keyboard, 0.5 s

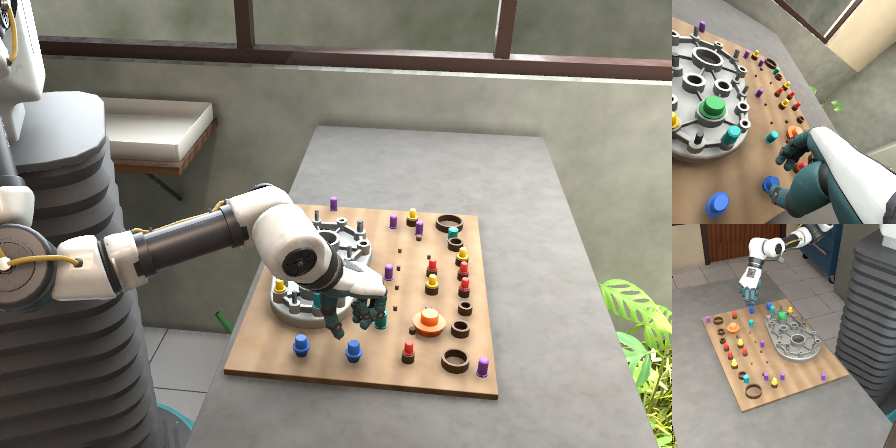R 23 612 760, 3 100 3, 78 -4 63, 26, tips 15 27 124, 24 68 126, 6 68 125, -10 40 64, -22 40 58. Base. Camera 687, 0 50 86, 100 0 0

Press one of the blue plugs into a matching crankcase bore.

> d3 f8 s5 q1 ring 0 0 1 little 0 -1 2
